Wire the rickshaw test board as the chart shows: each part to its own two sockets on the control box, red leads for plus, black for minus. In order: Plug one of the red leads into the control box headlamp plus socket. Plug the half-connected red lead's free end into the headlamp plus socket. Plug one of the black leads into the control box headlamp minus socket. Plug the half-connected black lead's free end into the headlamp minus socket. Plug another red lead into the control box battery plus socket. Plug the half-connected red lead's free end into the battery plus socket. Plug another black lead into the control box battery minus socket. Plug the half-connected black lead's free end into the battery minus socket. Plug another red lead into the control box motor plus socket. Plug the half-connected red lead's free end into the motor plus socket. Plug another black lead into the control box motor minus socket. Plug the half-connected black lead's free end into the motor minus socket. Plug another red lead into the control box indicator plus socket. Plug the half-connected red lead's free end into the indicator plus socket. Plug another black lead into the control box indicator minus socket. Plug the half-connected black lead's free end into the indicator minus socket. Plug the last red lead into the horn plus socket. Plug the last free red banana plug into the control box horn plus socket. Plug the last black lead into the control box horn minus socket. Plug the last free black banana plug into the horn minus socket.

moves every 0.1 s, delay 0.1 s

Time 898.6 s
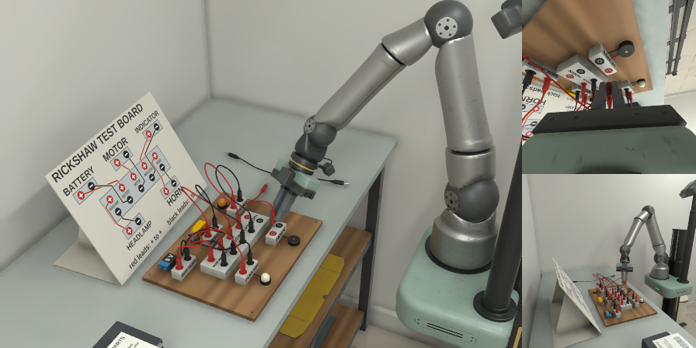C534 R504745557454581464561500421010e593632576

hold
hold
hold
hold
R500504501
R500508501500500501500
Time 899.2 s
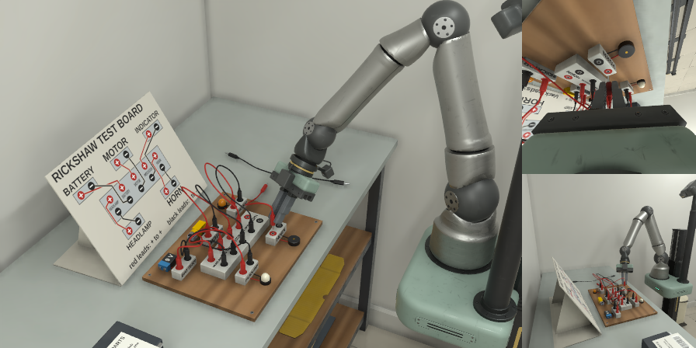C534 R503745557454581464562500421010e593632577

R499508501
R500506500
R500506500
R500505500
R500503501
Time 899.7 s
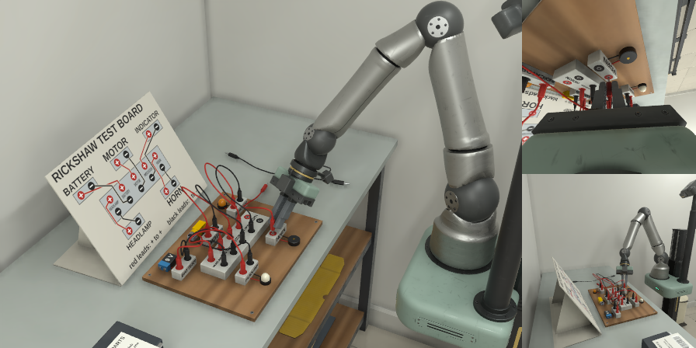C534 R503749557454581463562500421010e591634581

hold
hold
R500506501
R500511501
R500512500
R500512500
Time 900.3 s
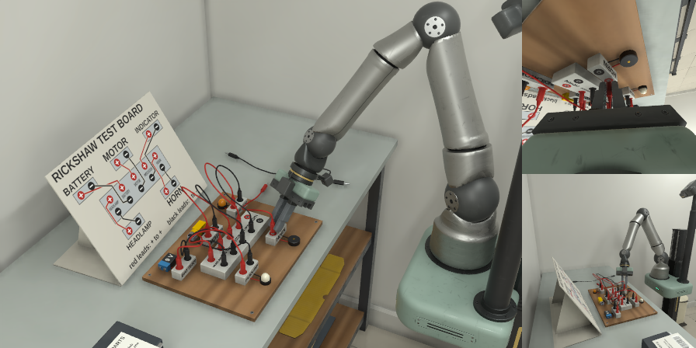C534 R503751557453581463562500422010e590635584

R500510500
R500509500
hold
hold
R500503500
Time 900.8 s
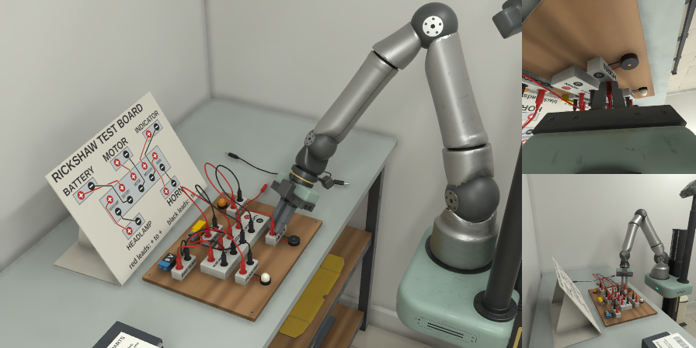C534 R503752557452580463562501421010e590637587

R500499500
R500498500
hold
hold
R500498500500500500514
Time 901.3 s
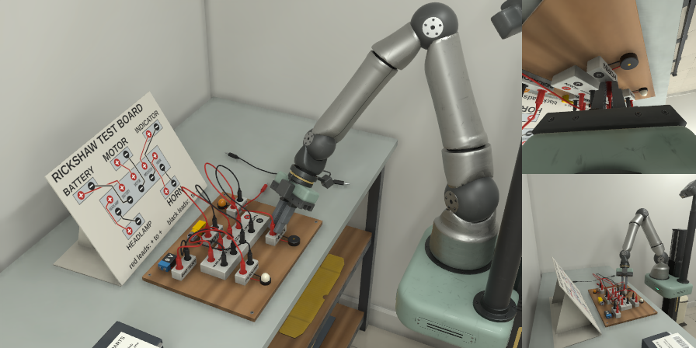C534 R503752557454581464562500421010e589636584

hold
hold
hold
R505493504
R513481512500499499500
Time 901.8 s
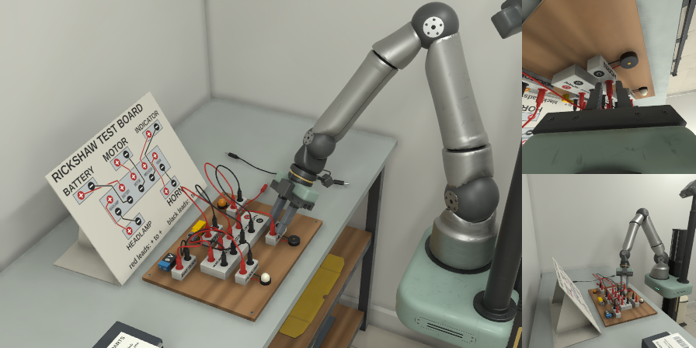C534 R504750558454581464562500421024e591634582

R514478519503497496500
R508484523507495491500
R501491524510493488500
R498496525511492488500
R496500524512492488500
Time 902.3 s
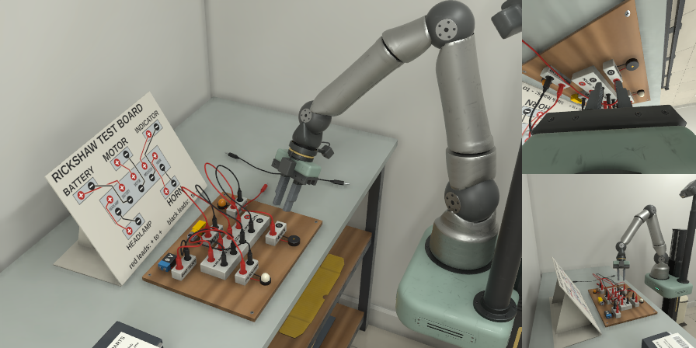C534 R507742570471591472570500428024e592630571

R495501523512493488500
R495500523513493488500
R495500523513492489500
R495500522513492489500
R495501522513492490500
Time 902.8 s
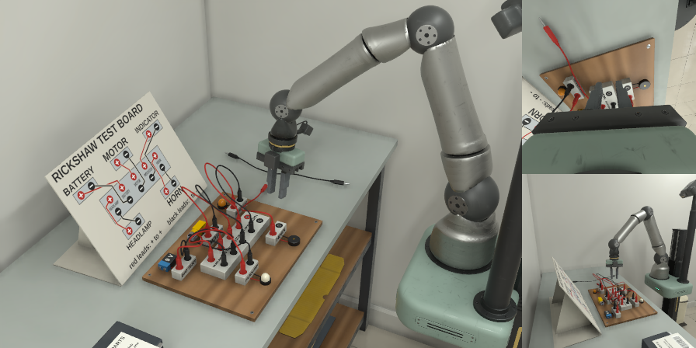C534 R505742581492599490578500438024e584633572

R495501521514492491500
R495502521514492491500
R494503521514492491500
R495504522515492491500
R495504521515493492500
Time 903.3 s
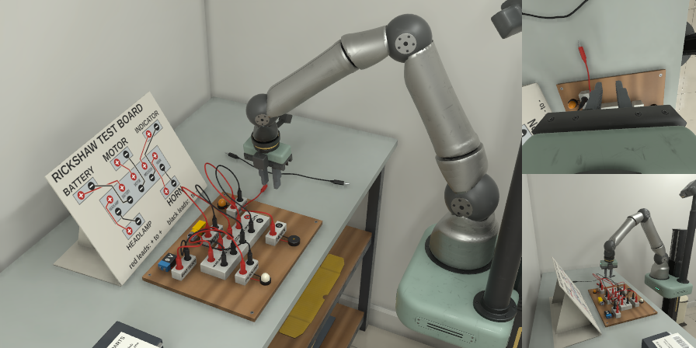C534 R502743595511598519588500452024e571638572

R495504521515493493500
R495505521515492493500
R494505521516492493500
R494505521516492494500
R495505521516492494500
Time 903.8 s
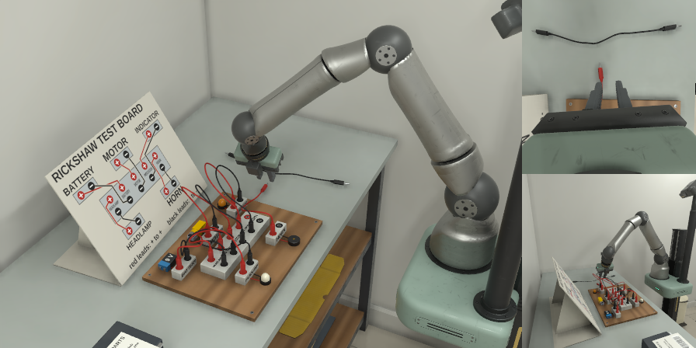C534 R499746605518587546593500464024e563642570

R496508518514493495500
R496513513510495497500
R498512508506497499500
hold
hold
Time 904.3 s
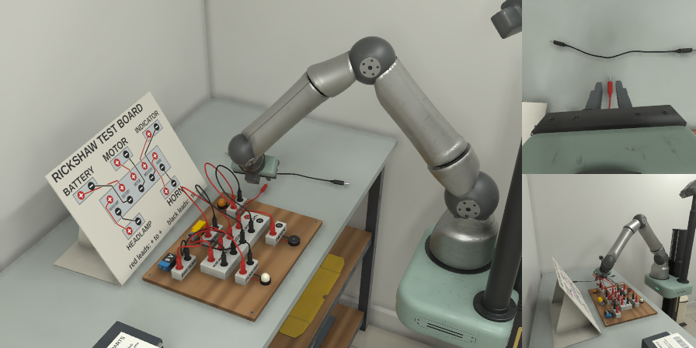C534 R497751613517575563596500473024e555647568

hold
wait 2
R501509502500502500500
R501518504499504500500
R501519504499504500500
R501515504500503500500
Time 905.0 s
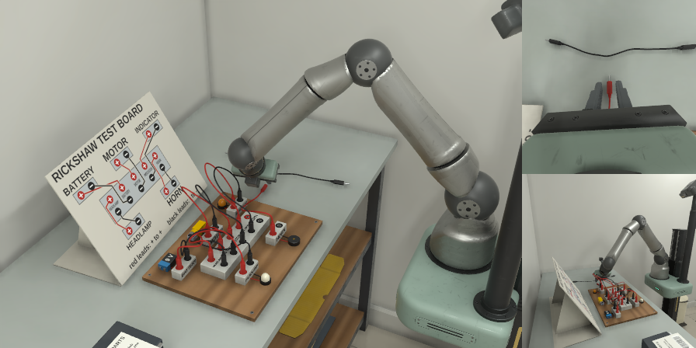C534 R497756614520576562595500470024e552651569

R501512502500502500500
R500509501
hold
R500501500
hold
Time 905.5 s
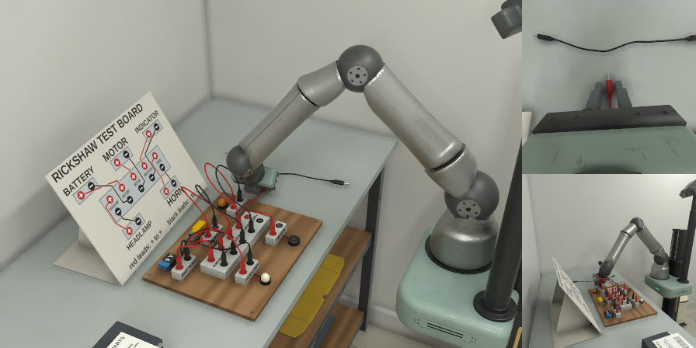C534 R497760614521576561595500467024e550653570

hold
hold
R500500500500500500476
hold
hold
hold
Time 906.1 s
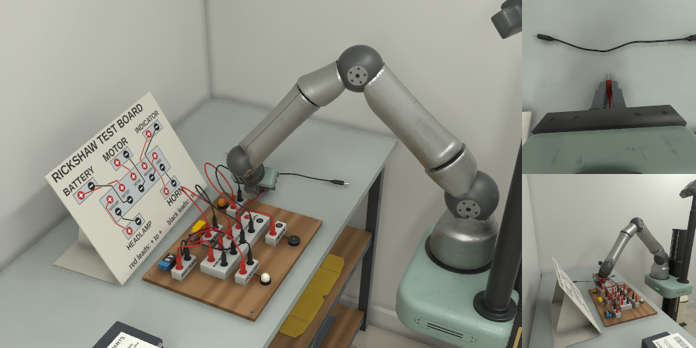C534 R497760614521576561595500467010e550653570

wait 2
R500482496498501501500
R499463492496502502500
R499453487494503502500
R497453483492503502500
R496451480492504503500
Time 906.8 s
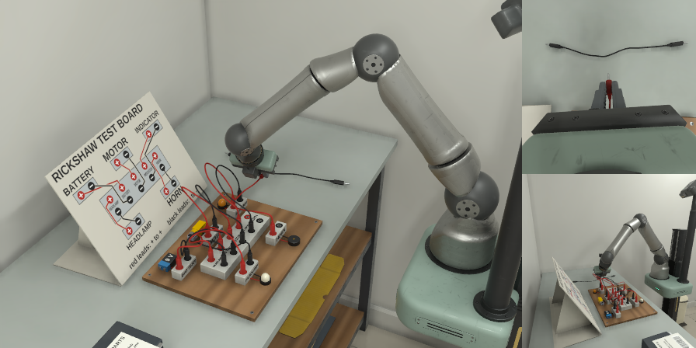C534 R497742609521582554593500464010e560644568

R496450479492504503500
R496451477491505504500
R496454473490505504500
R494462465489505505500
R493470457488506506500
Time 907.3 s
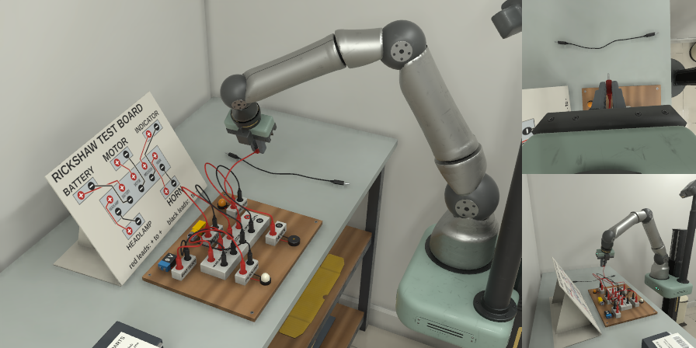C534 R494716594518591536590500456010e570637564

R493477453488506506500
R493482451487506507500
R493485450487507508500
R493487453487507508500
R494495465486507509500
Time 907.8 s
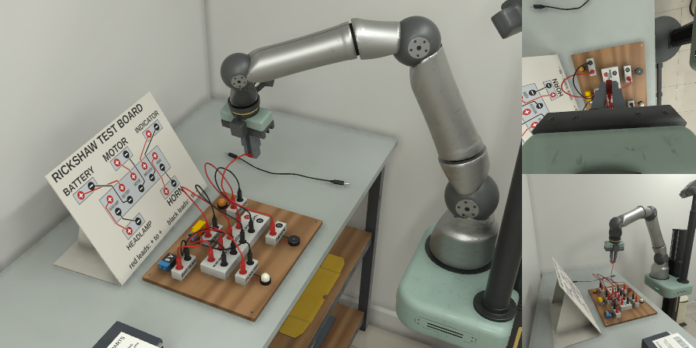C534 R491706567507599512583500445010e576633559

R496503481485507510500
R498512497486508511500
R498519508486508511500
R498522513486507512500
R499522515487507512500
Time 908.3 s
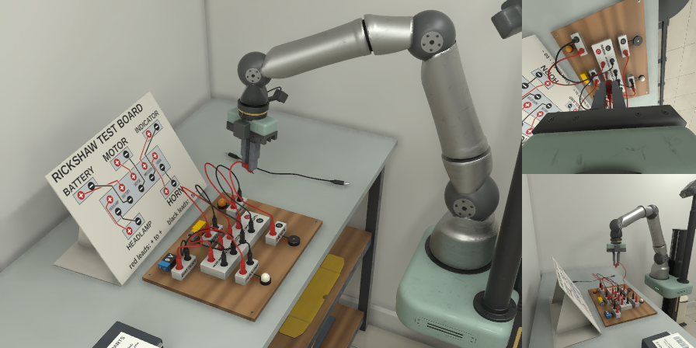C534 R489713565487598485575500434010e583631562

R500522514488508512500
R499523514488508512500
R499524513488507513500
R500525511489507514500e507503520
R500528508489508514500
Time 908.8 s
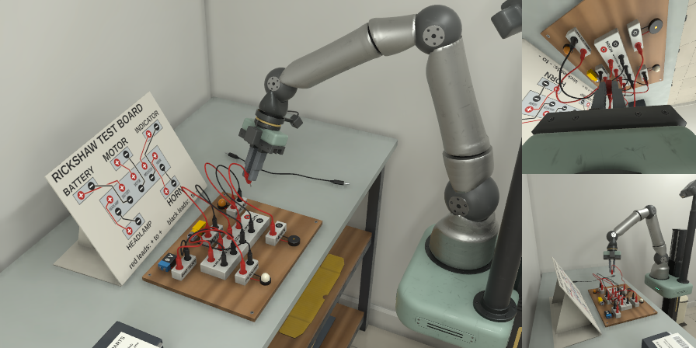C534 R489726572461586467565500424010e587631570

R499530505489508514500
R498531502491506512500
R499529501493505510500
R499523499495504507500
R498517499497502504500
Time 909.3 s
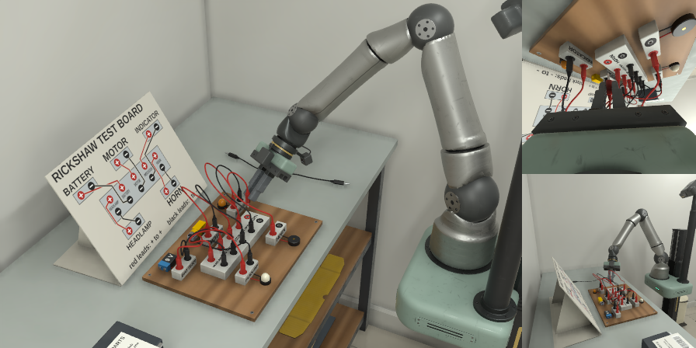C534 R488742574441570461555500417010e588638588

R498509498499501502500
hold
hold
hold
hold
R500504500502500497500
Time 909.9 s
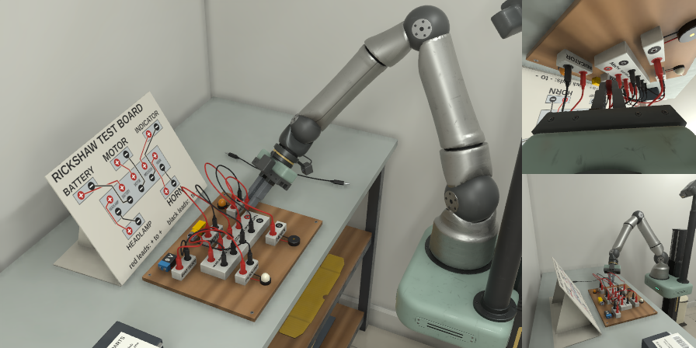C534 R488744573439569461554500416010e587640592

R500507500503500495500
R500506499503500496500
R500505500
R500505500
R500505501
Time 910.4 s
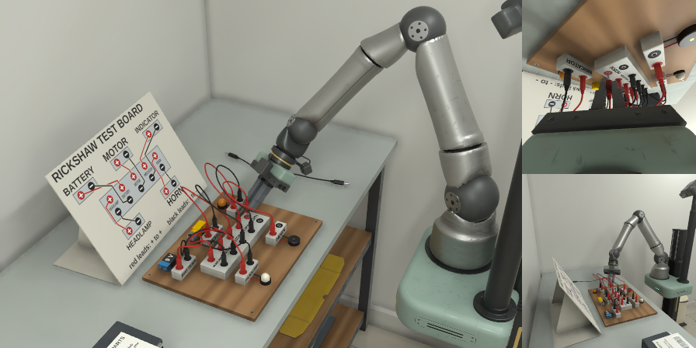C534 R488747573443573463554500416010e584639589

R501503500
hold
hold
R500506500
R500511500
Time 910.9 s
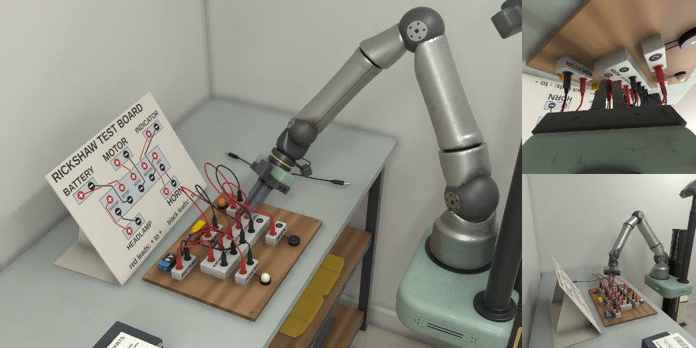C534 R488748573442573463554500416010e584640590

R500513500
R500513500
R500513500
hold
hold
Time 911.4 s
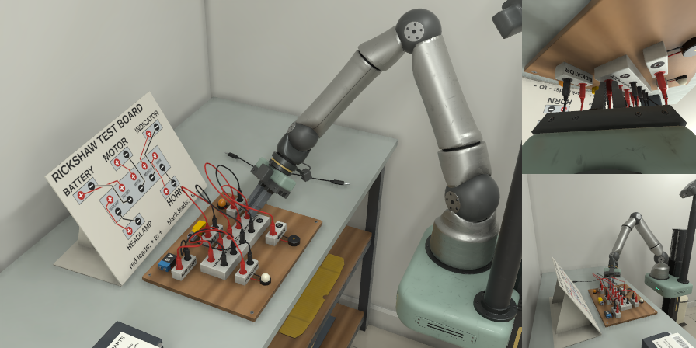C534 R488751573442572462554500416010e584643595

R500503500
R500499500
R500498500
hold
hold
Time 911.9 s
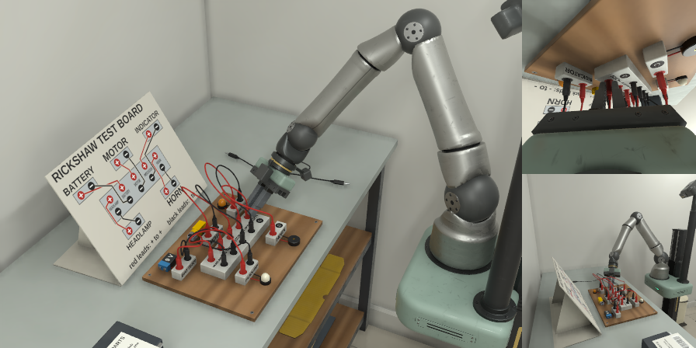C534 R488751573443573463554500416010e583642592

R500498500500500500514
hold
hold
hold
R504496503
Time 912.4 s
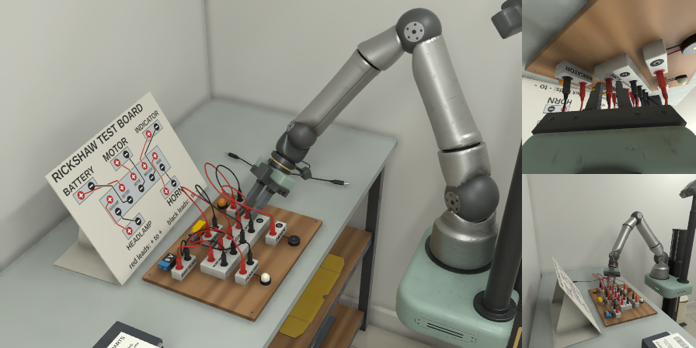C534 R488750573443573463554500416024e583641592

R513484509
R522477514502502497500
R525482517505506491500
R523491516507508487500
R521496516507509486500
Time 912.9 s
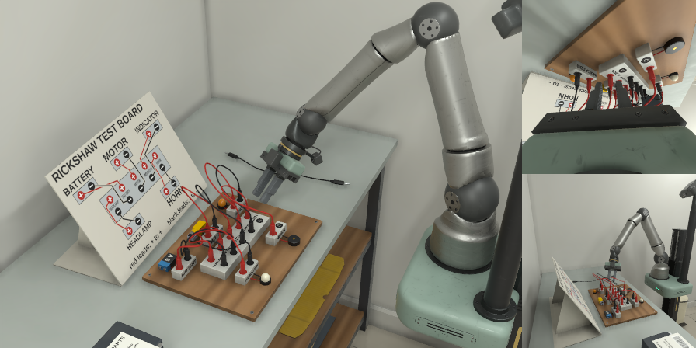C534 R496743579446578468551500414024e590634580

R520499516507510485500
R519501515507510484500
R518501515506510484500
R518500515505510485500
R518500515505510484500
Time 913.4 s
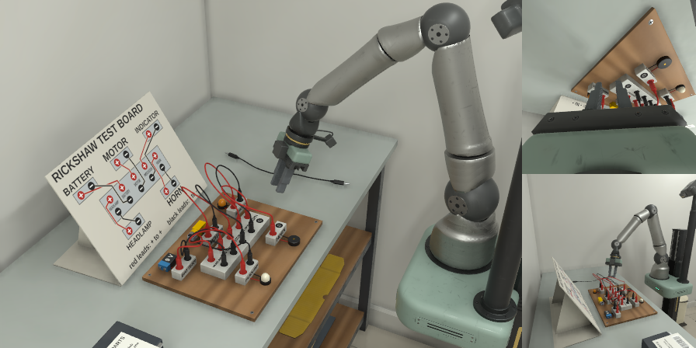C534 R507742588469594489532500405024e590629565

R518501514505510484500
R517501514504510484500
R518501514503510483500
R518501514502509483500
R517501514502509484500
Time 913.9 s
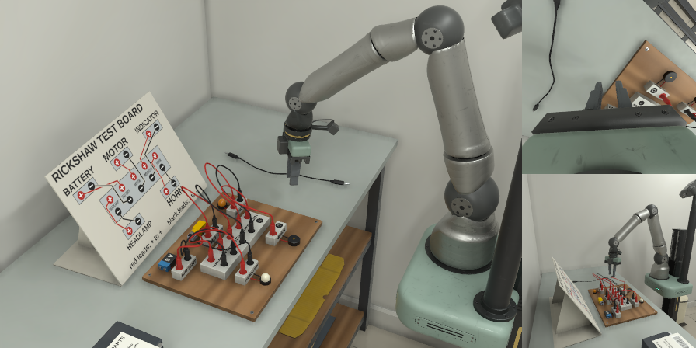C534 R516742596495600499516500401024e586630565

R518502514502510484500
R517502513501510484500
R517503514500509483500
R517503514499509483500
R517504514498510484500
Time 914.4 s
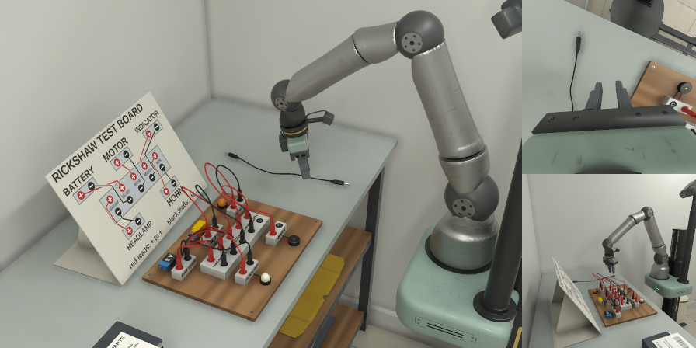C534 R527743604529596499496500400024e575636570

R518503514498510484500
R517503514498509484500
R516504514497510484500
R516504515496510484500
R517504515496509484500
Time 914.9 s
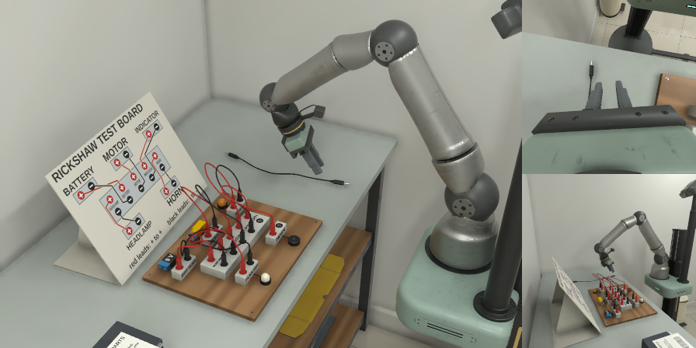C534 R536745612555582487477500403024e564645580

R517504514495509484500
R517504515495510484500
R515507514495509486500
R512511510496507490500
R507512506497504494500
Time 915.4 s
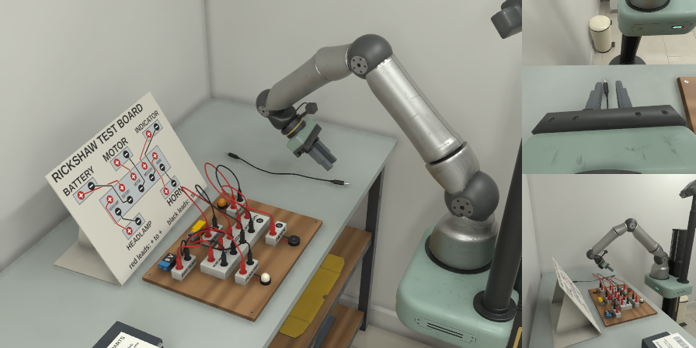C534 R544747620571564471461500408024e557656589

R503507502498501497500
hold
hold
hold
hold
R504509499500496500500
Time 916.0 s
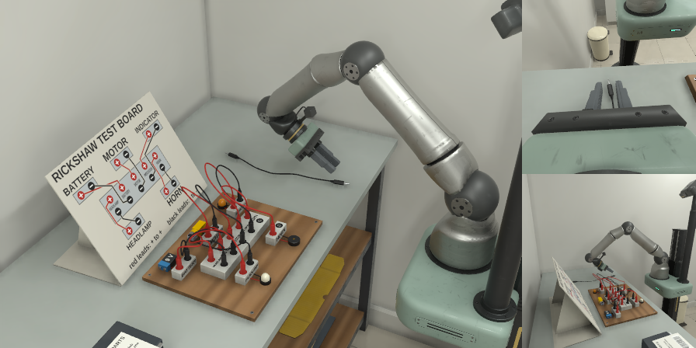C534 R546750621574559466458500409024e554660592

R507518497501492501500
R507520496501492501500
R506516497500493501500
R504512499
R502509499500498500500
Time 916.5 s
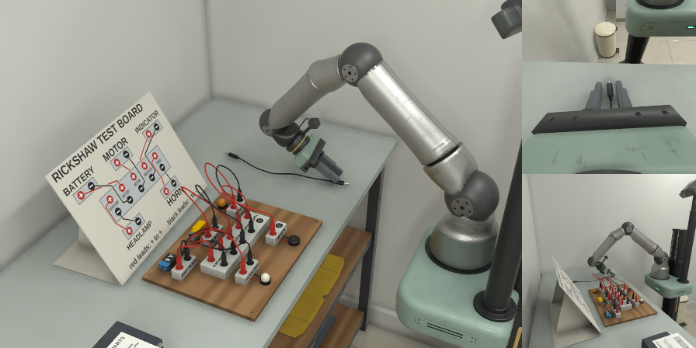C534 R549759620576560475470500405024e553661591

hold
hold
hold
hold
R500500500500500500476
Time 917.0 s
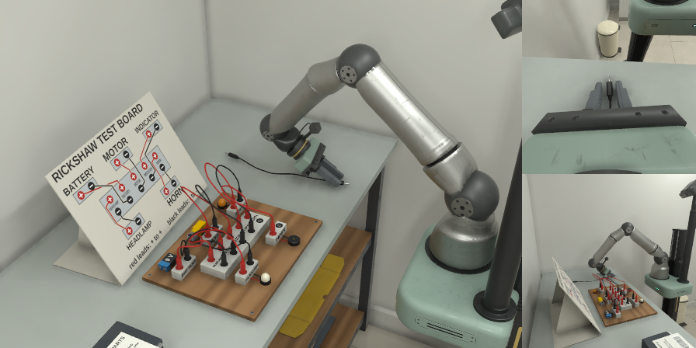C534 R550760620577560476471500404024e552661591

hold
hold
hold
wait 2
R502483495502498506500
R505467489504496512500
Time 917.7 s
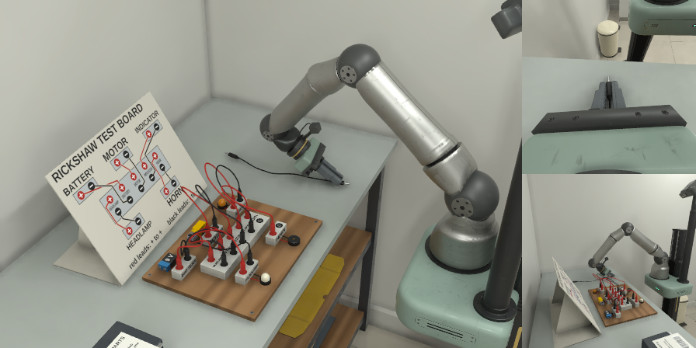C534 R550758619575562478472500404010e555658589

R509466482504494515500
R510475479503493515500
R512479476503492515500
R513480475503492516500
R510481476503493516500
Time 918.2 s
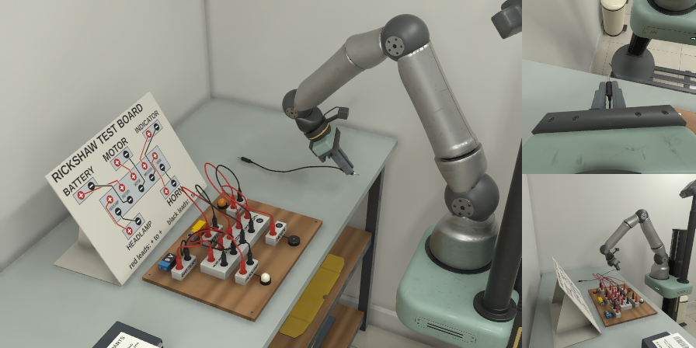C534 R556743607555583492485500401010e578635571

R506483477502493516500
R496487480501492515500
R485491485500491515500
R474496489500490515500
R468498491500490515500
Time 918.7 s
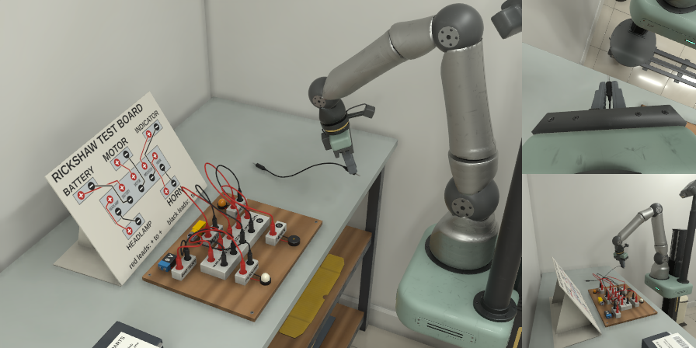C534 R553737598532595500500500400010e594627559

R465499492499490515500
R464499492498490515500
R465499493498490515500
R465500493498490515500
R465500493497490515500
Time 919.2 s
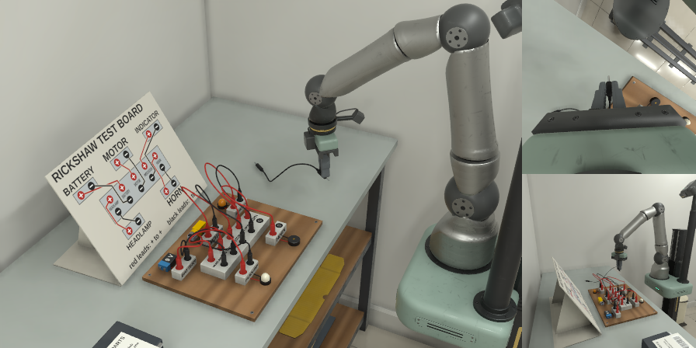C534 R532736593501600500521500402010e597627557

R465500494496490515500
R465500494496489515500
R465500494495489515500
R466501494494490514500
R466502493494490514500
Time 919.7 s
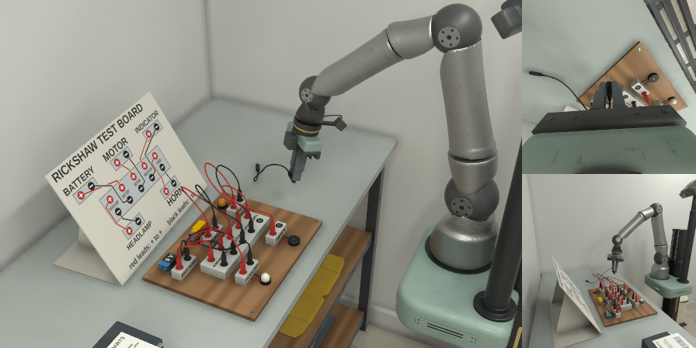C534 R514737590477597490538500408010e594627560

R468502489494490514500
R472504483493490513500
R478507476493491511500
R484508471494491510500
R489509471495493508500
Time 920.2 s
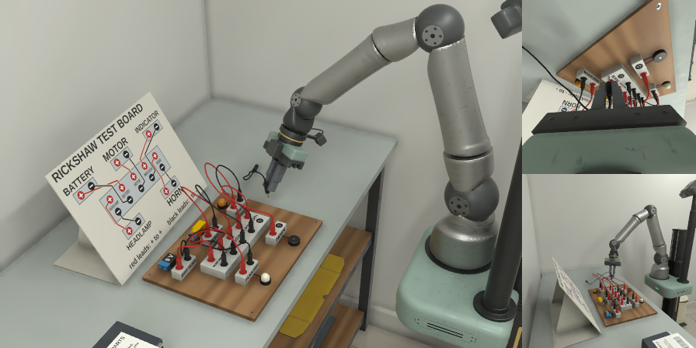C534 R499740578458586472556500417010e587631568

R491510475496494506500
R493511482497496505500
R496510489498497503500
R498506495
hold
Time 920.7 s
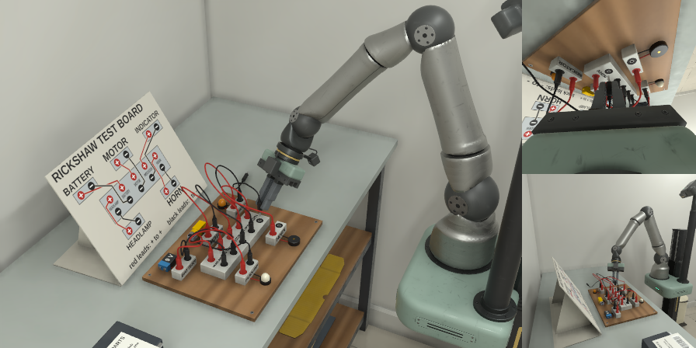C534 R496745570454581464562500421010e584633572

hold
hold
hold
R500504500
R500507500
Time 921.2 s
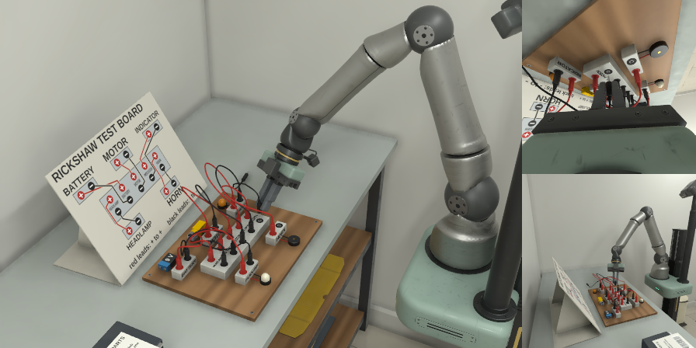C534 R496745570454581464562500421010e584633573

R500507500
R500505500
R500505500
R500505500
hold
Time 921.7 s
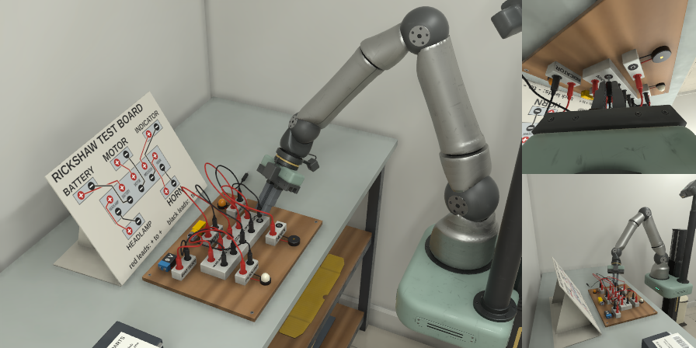C534 R495748570454581464562500421010e582634575

hold
hold
R501506500
R501510500500500500500
R500512500
R500512500
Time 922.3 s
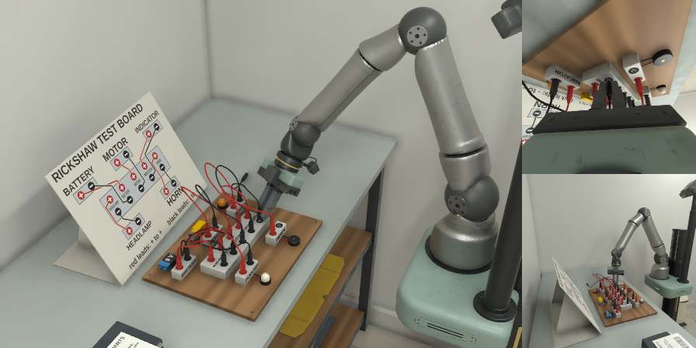C534 R495750570453581464562501421010e581636577

R500510500
hold
hold
R500503500
R500499500
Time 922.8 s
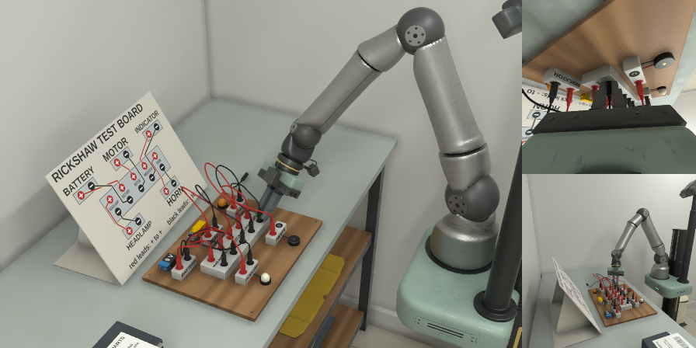C534 R495751570453580463562500421010e581636578

R500498500
hold
hold
R500498500499500500514
hold
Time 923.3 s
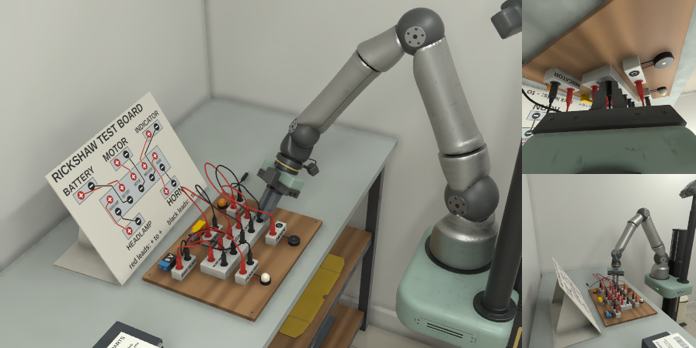C534 R495751570454581464562500421010e581636577

hold
hold
R505494505501500500500
R513481512501500499500
R514477519503498496500
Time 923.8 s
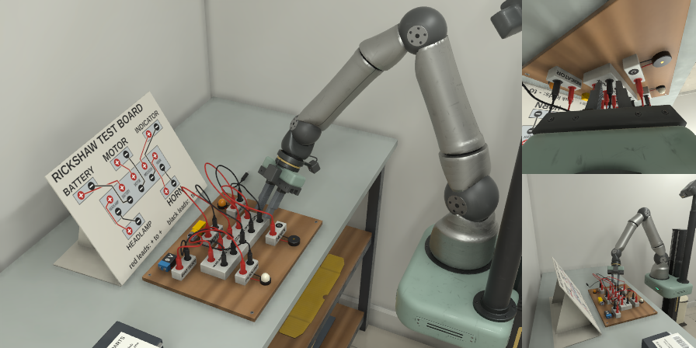C534 R498747572455582464562500421024e584633574

R507483523507495491500
R499492524511494487500
R496497523512494486500
R494500522512494487500
R493500522513494487500
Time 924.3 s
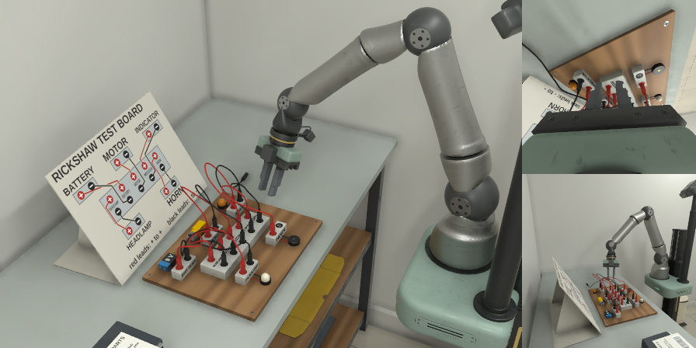C534 R498742585476594477570500428024e580634570

R493500521513494487500
R493500520513494488500
R493500521513494488500
R493500521514494488500
R492501521514494489500
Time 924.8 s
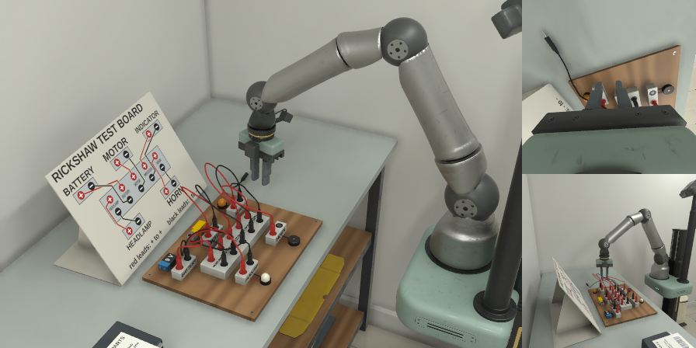C534 R494742597501600501577500437024e568639568

R493501520514494490500
R493502520514494490500
R493503520515494490500
R493504520515494490500
R492504520515493490500
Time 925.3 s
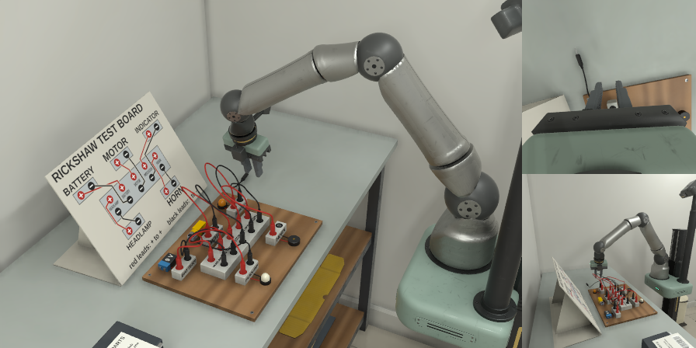C534 R490743608518594529584500446024e556646565

R492504520515494491500
R493504520516494491500
R493504520516494492500
R493504519516494492500
R493504519516493492500
